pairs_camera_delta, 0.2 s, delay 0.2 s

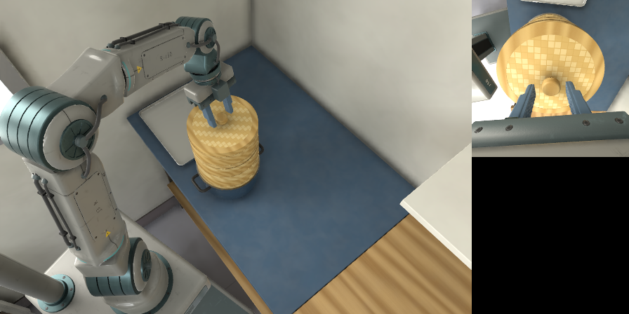R -38 -102 912, 20 62 76, 69 -64 34, 47. Camera 1042, -5 -51 -86

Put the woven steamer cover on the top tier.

position x=-16 y=-12 z=-62 rotation rx=+0.4 ry=+0.1 rz=+0.0 grip=+63
